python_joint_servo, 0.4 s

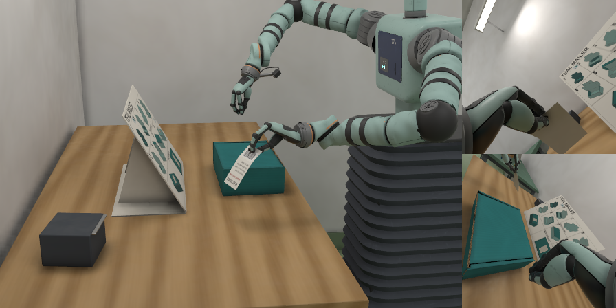R joints 96 65 -106 107 76 -30 46, 517 -153 169, 3 2 -100, 77 64 4, 0, tips 12 33 104, 18 40 105, 3 40 105. L joints 33 66 -54 116 -12 -80 127, 546 310 181, 78 17 -61, -59 -14 -79, 0, tips 13 -34 104, 18 -43 105, 4 -43 104. Torso joints 285. Base. Camera 761 1660 600, -11 -95 -30, -99 11 0
right.servo_j([1.672, 1.140, -1.843, 1.874, 1.333, -0.517, 0.803])
right.gripper.move(0.000)
right.move_thumb(0.012, 0.033, 0.104)
right.move_index(0.018, 0.040, 0.105)
right.move_middle(0.003, 0.040, 0.105)
left.servo_j([0.571, 1.145, -0.948, 2.029, -0.206, -1.404, 2.216])
left.gripper.move(0.000)
left.move_thumb(0.013, -0.034, 0.104)
left.move_index(0.018, -0.043, 0.105)
left.move_middle(0.004, -0.043, 0.104)
torso.move(0.285)
base.move(0.000, 0.000, 0.000)

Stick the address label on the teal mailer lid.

right.servo_j([1.688, 1.124, -1.878, 1.775, 1.585, -0.454, 0.480])
right.move_thumb(0.012, 0.036, 0.103)
right.move_index(0.019, 0.041, 0.105)
right.move_middle(0.003, 0.041, 0.105)
left.servo_j([0.659, 0.893, -1.017, 2.010, -0.239, -1.543, 2.122])
left.move_thumb(0.012, -0.041, 0.102)
left.move_index(0.017, -0.037, 0.103)
left.move_middle(0.003, -0.041, 0.103)
